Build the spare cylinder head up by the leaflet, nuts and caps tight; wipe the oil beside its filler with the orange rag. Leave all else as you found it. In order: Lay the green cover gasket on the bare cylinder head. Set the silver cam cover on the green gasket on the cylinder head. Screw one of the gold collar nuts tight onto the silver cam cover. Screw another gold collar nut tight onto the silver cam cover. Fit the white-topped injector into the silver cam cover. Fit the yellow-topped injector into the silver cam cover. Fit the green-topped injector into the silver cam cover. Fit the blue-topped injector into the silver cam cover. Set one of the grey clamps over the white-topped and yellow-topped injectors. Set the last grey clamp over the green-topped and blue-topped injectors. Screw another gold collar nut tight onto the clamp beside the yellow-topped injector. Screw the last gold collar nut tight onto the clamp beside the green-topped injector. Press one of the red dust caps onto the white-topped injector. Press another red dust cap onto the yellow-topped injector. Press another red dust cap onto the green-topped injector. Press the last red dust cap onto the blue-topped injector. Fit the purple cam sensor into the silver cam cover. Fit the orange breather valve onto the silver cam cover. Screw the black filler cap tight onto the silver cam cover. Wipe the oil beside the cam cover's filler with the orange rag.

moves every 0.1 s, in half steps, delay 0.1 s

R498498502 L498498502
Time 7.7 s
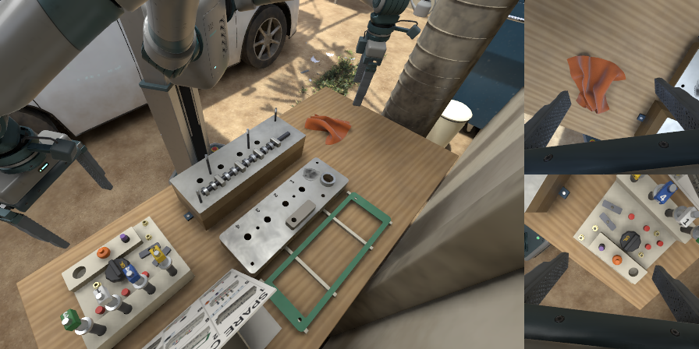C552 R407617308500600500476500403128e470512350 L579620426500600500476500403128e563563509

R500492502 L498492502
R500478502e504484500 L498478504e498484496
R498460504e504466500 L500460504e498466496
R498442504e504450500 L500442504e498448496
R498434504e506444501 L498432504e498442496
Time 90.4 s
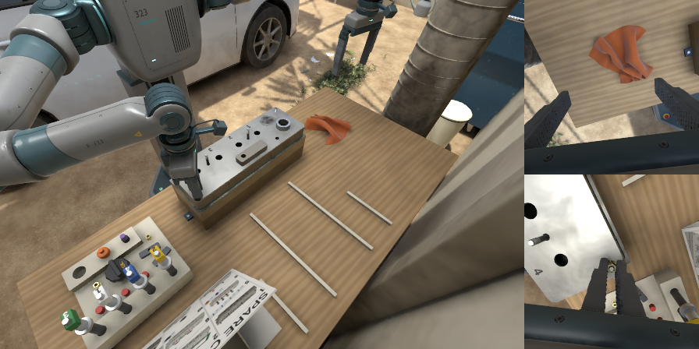C552 R457637335500600500496500400012e375579312 L576614453500600500417500445128e558560535

R498500502500636502500
R498500502500600502500
hold
hold
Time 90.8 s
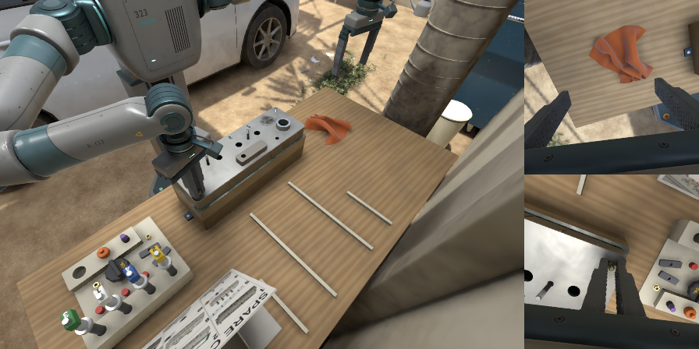C552 R457637335500600500439500421012e376579312 L576614453500600500417500445128e558560535

R496500502500506500500
hold
hold
hold
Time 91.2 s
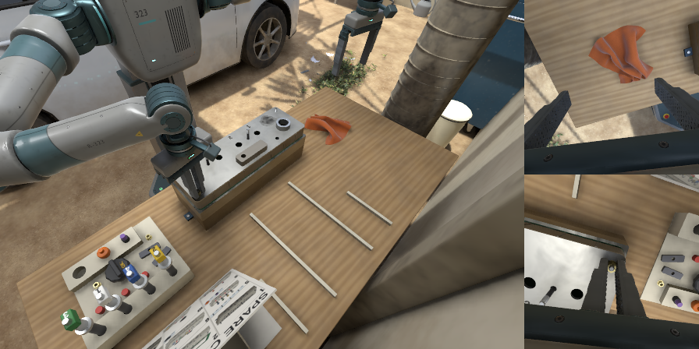C552 R457637335500600500437500422012e376579312 L576614453500600500417500445128e558560535

R498500502500506500500
R498500502500514500500
R498500502500522500500
R498500502500524500500
R498500502500524500500
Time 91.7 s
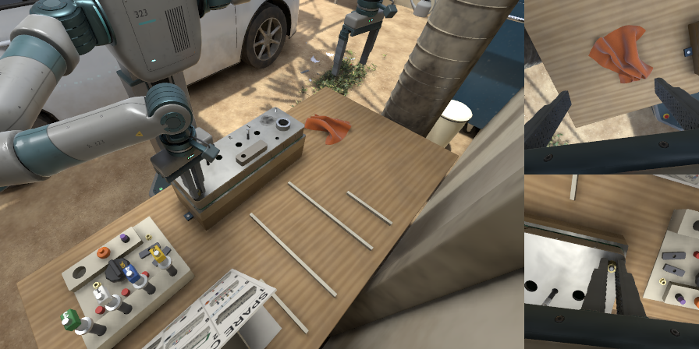C552 R457637335500600500431500428012e376579312 L576614453500600500417500445128e558560535

R496500502500524500500
R496500502500526500500
R496500502500526500500
R498500502500526500500
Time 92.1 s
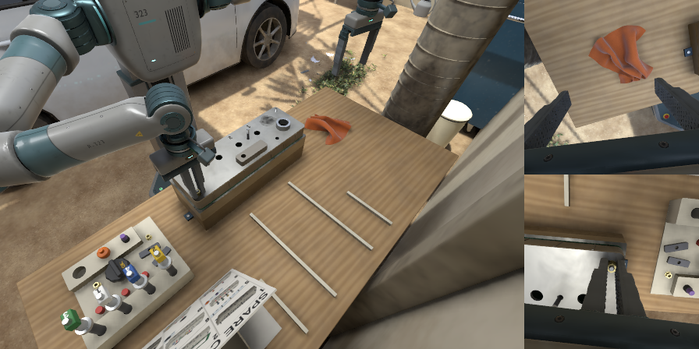C552 R457637335500600500422500438012e376580312 L576614453500600500417500445128e558560535

R498500502500524500500
R498500502500524500500
R498500502500524500500
R498500502500524500500
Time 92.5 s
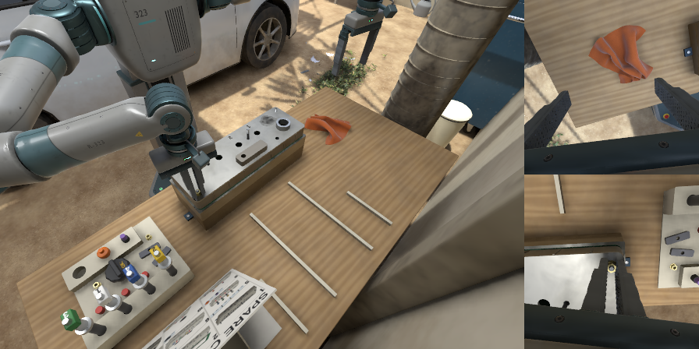C552 R457637335500600500414500450012e376580312 L576614453500600500417500445128e558560535

R498500502500526500500
R498500502500526500500
R498500502500526500500
R498500502500526500500
